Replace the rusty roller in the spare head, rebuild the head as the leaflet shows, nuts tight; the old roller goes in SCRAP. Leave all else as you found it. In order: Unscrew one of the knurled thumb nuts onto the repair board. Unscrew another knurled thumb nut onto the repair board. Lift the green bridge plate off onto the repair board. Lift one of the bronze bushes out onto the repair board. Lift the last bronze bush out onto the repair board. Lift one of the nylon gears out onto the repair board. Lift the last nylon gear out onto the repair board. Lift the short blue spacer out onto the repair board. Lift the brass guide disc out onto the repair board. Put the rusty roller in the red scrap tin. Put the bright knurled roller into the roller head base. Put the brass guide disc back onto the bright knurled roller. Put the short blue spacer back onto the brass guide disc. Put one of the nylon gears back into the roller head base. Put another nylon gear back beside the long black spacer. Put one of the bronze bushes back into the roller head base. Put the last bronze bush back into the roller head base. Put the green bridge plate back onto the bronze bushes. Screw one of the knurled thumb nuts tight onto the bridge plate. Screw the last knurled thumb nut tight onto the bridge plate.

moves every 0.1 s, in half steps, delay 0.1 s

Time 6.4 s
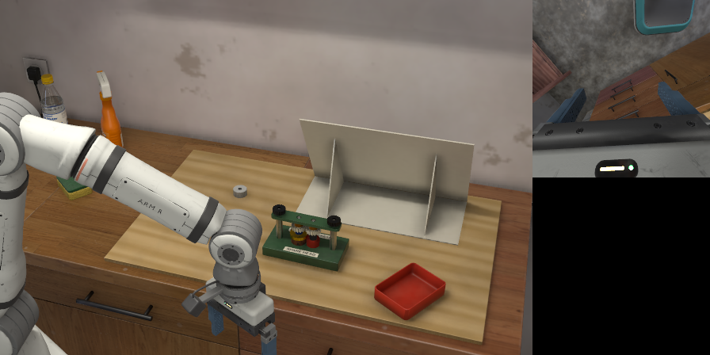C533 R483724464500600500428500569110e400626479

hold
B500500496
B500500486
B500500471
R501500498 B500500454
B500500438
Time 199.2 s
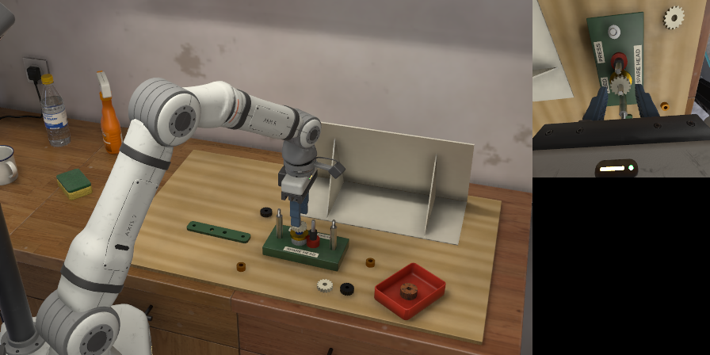C533 R512740579500600500464500407041e452641521

R521468444500500500504
R531488419
R537498405
R538514401
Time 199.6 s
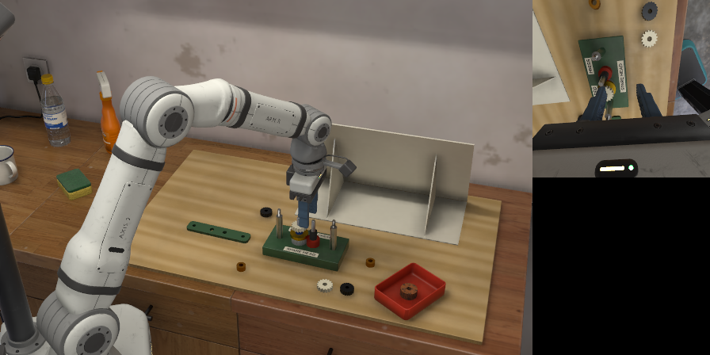C533 R517735565500600501464501407045e451637514

R535528406
R525548432
R513564462
R507572485
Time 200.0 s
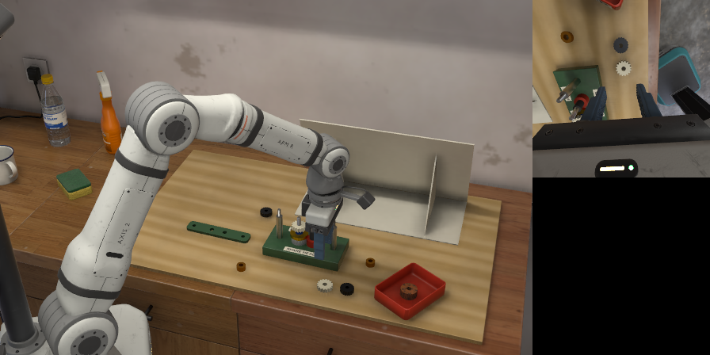C533 R524742548500600501464501407045e454636507

R503570497
R500550500
R498526499
R500508500
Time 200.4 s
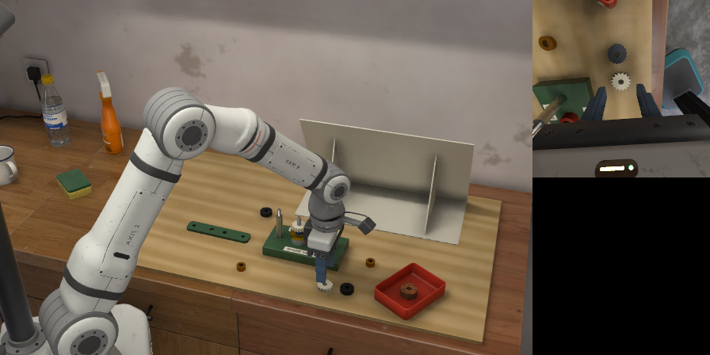C533 R524755547500600500464500407045e460640509

R500502500
hold
hold
hold
R500508500
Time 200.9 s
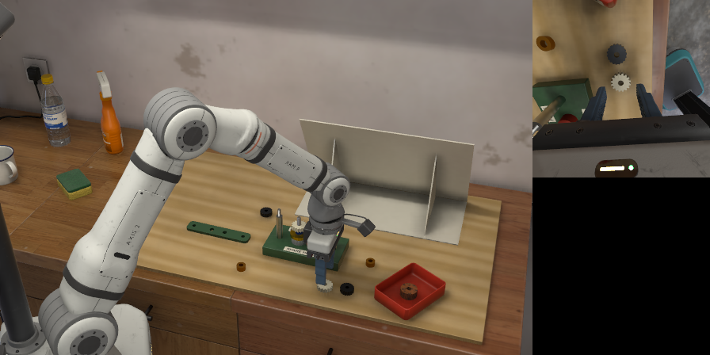C533 R524756547500600500464500407045e460640510

R500520500
R500532500
R502538501
R502530501
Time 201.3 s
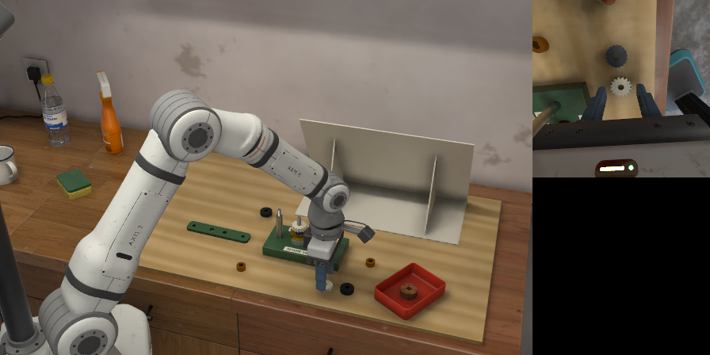C533 R524761547500600500464500407045e462642511

R500518500
R498508499
hold
hold
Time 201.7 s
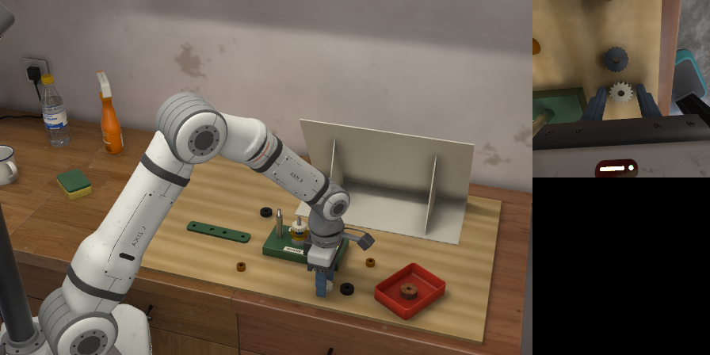C533 R524765547500600500464500407045e464644512

R500498500498498499482
hold
R500500500500500500500
R500500500
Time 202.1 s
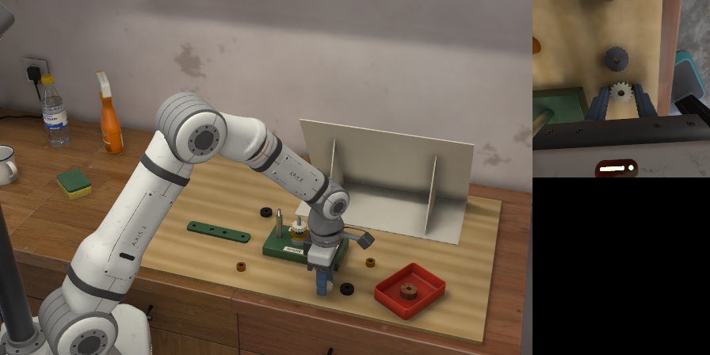C533 R524765547500600500465500406034e464644512

hold
hold
R500500500500500500495
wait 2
R500484500
R500466500
R498436499
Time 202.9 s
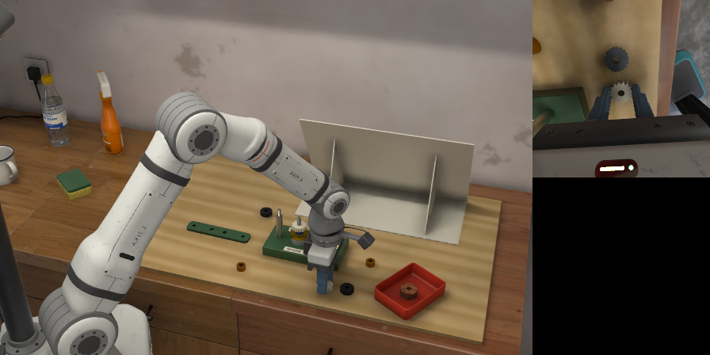C533 R524764547500600500465500406031e464643512

R497412503
R497400516
R495404532
R491426558
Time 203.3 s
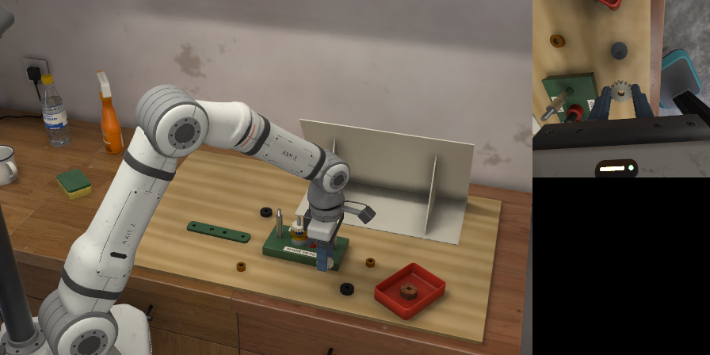C533 R524746548500600500465500406031e456638508

R488454582
R486480594
R486496594
R488510576
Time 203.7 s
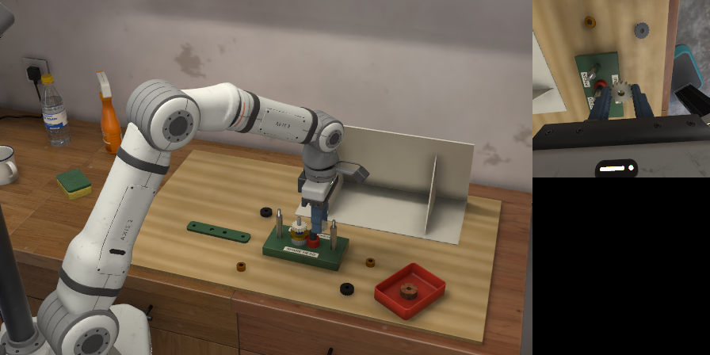C533 R522735564500600499465499406031e454638513

R491518552
R497520524
R500516506
R500508500
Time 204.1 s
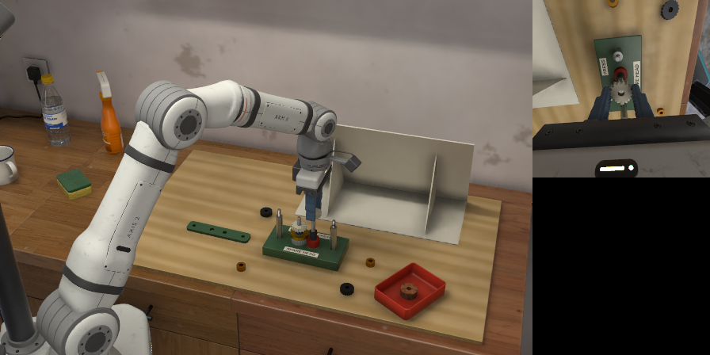C533 R520738576500600500465500406031e455642520

hold
hold
hold
R500502500
R500508500
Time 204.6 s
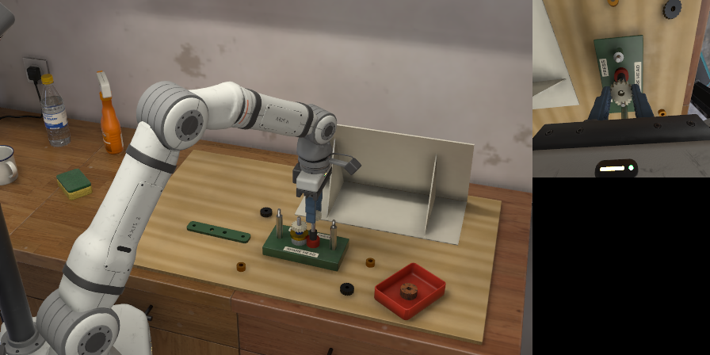C533 R520739576500600500465500406031e456642520

R500510500
R500510500
R498510499
R498510499
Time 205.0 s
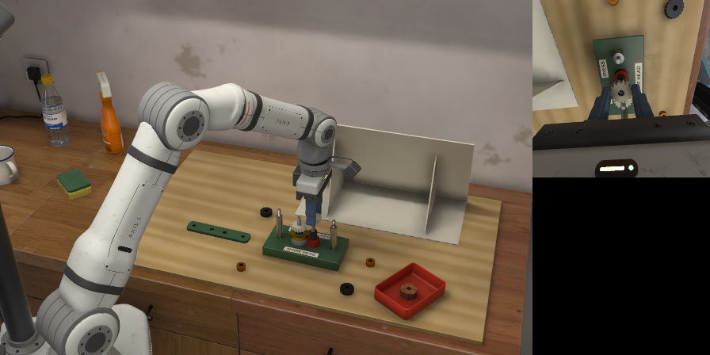C533 R520741576500600500465500406031e456643521

R500510500
R500510500
R501508498
R500508500
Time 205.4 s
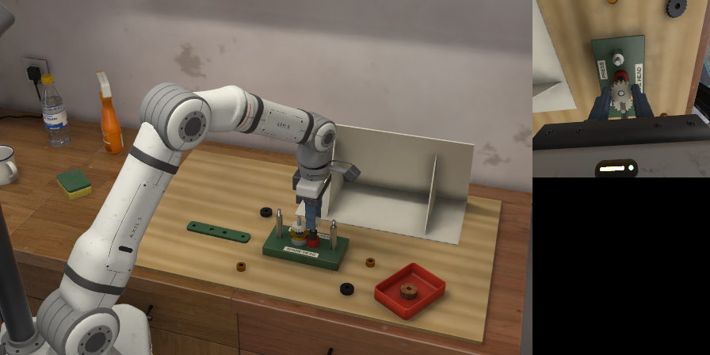C533 R520744576500600500465500406031e457643522

R500510500
R500510500
R500510500
R500510500
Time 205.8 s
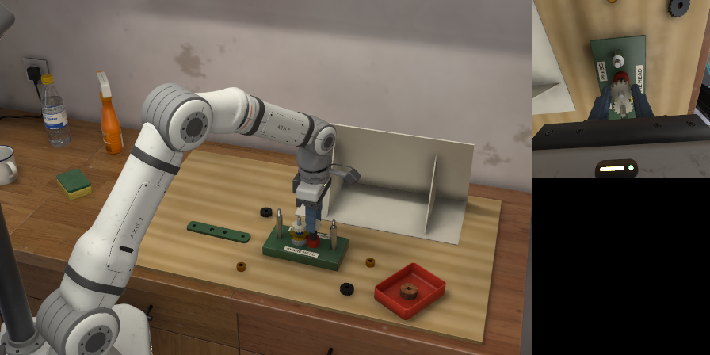C533 R520746576500600500465500406031e457644522

R500510500
R500510500
R500510500
R500510500
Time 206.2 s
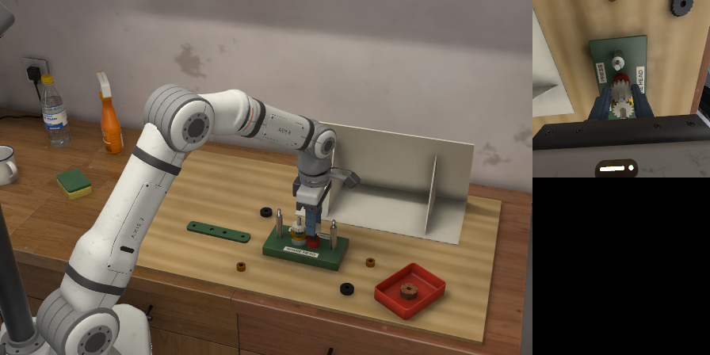C533 R520748576500600500465500406031e458645523

R500506500
hold
hold
R500500500
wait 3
R500500500500500500510
hold
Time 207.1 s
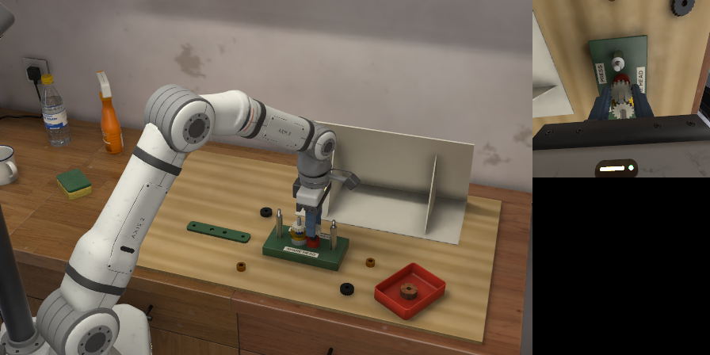C533 R520749576500600500465500406031e458645523

hold
hold
hold
hold
R500488500
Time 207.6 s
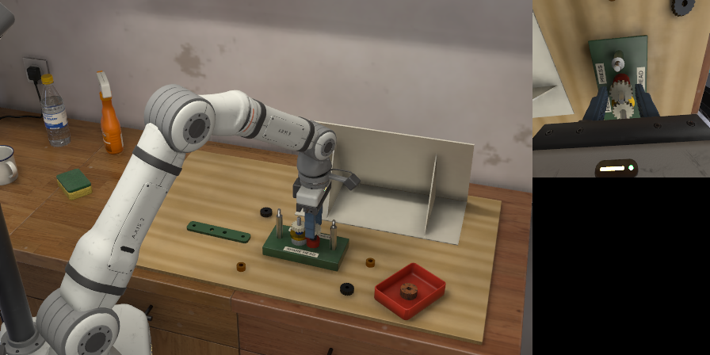C533 R520749576500600500465500406041e458645523

R498472499
R497448497
R493434496
R473446492
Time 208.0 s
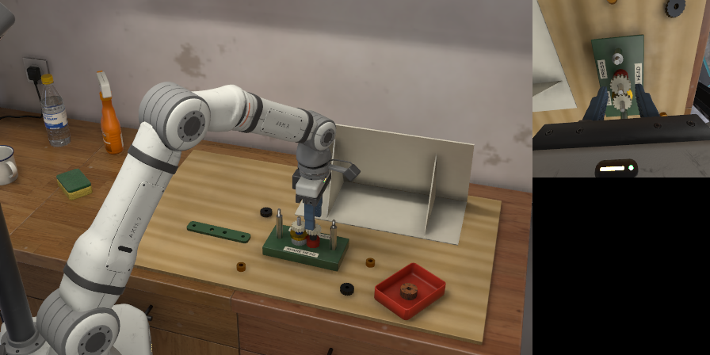C533 R520741576500600500465500406041e456643521

R450468487500500500492
R423486477
R407494470
R399498467
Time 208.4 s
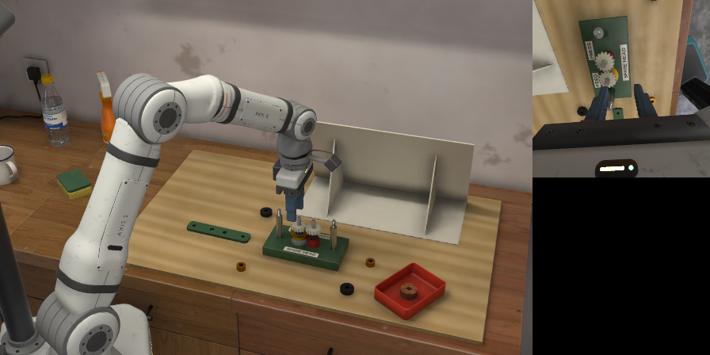C533 R507735572500600500465500406034e448636515

R399504469
R402516471
R412530473
R439548482499502502500
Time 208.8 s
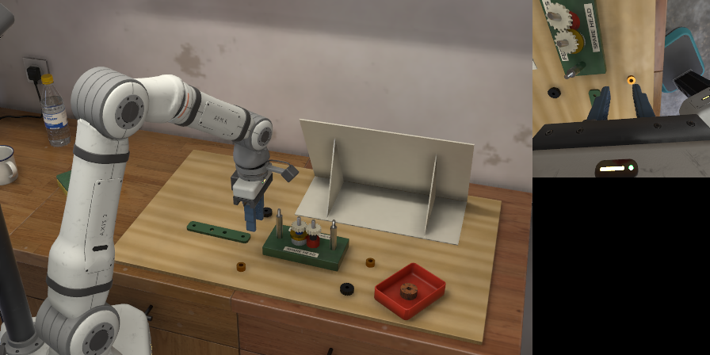C533 R485737566501600500465500406033e434629507

R467564490
R489572497
R498568499
R500546500
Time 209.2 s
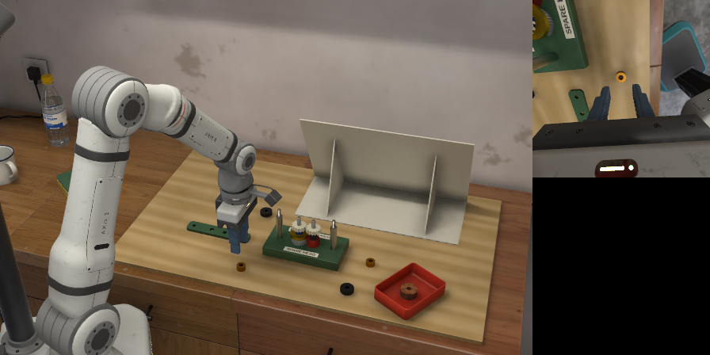C533 R478751564500600500464500407033e434629509

R500524500
R501508498
hold
R500500500
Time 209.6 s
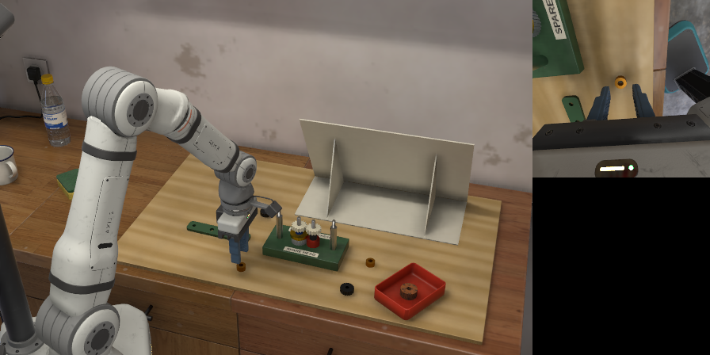C533 R478756563500600500464500407033e437631513

hold
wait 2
R502510501
R502520501
R500532500
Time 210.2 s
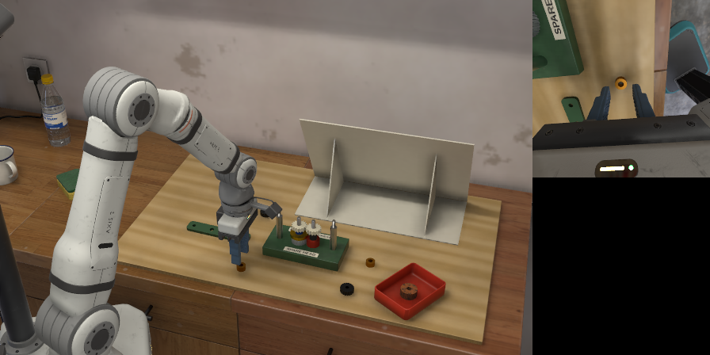C533 R478757564500600500464500407033e437632513

R500536500
R500530500
R500518500
R500508500
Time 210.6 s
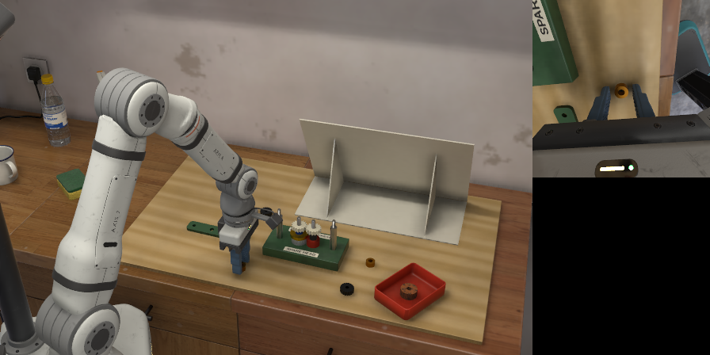C533 R479764564500600500464500407033e440634517

hold
hold
R500500500501500498483
hold
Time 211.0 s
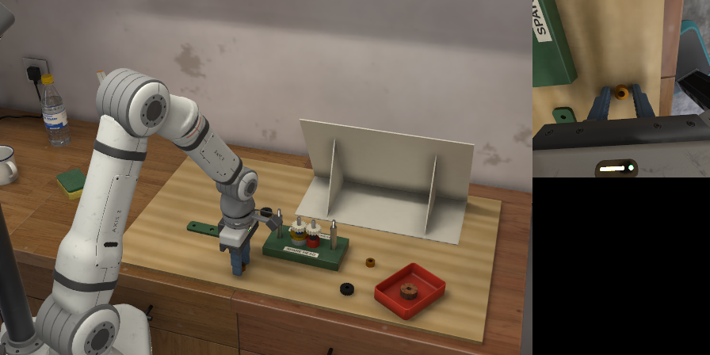C533 R479765564500600500464500407033e441634518

hold
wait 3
R500498500500500500495
hold
R500500500
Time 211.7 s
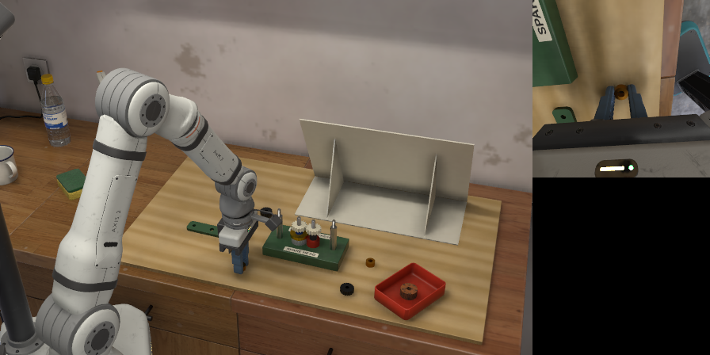C533 R479765564501600500464500407020e440634518

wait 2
R500486500
R500468500
R498442499
R500420500
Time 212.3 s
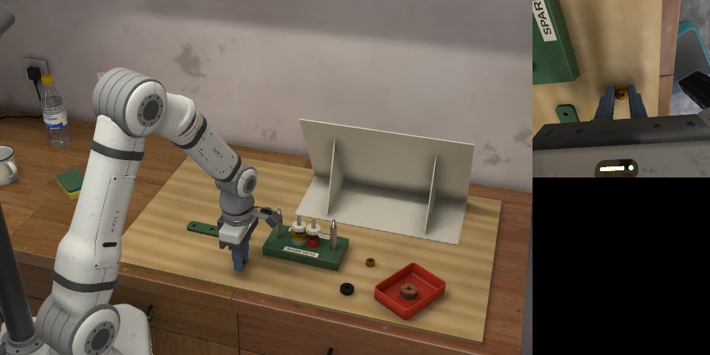C533 R479762564501600500464500407020e439633516

R510408503499500502500
R526406512
R547424523
R567446533
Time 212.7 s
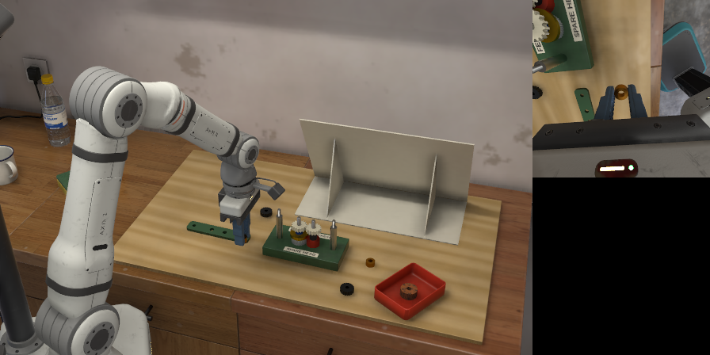C533 R482740566500600500464500407020e434629507

R582470539
R588490541
R586498541
R582502539501498498500
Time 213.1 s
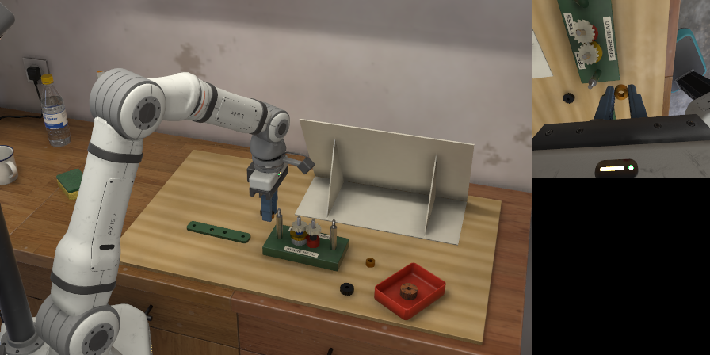C533 R498735573499600500464499407020e441633513

R562512531
R538520520
R516518509
R504514501
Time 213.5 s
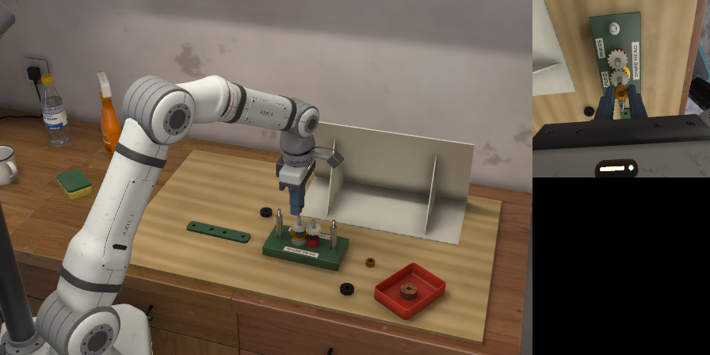C533 R512737579500600500465500406020e451640520

R500508500
hold
hold
hold
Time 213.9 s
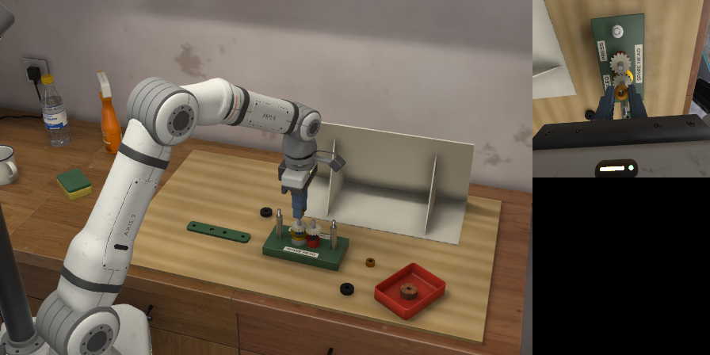C533 R512739580500600500465500406020e452641521

R499502498
R499506498
R499508498
R499510498
R500510500
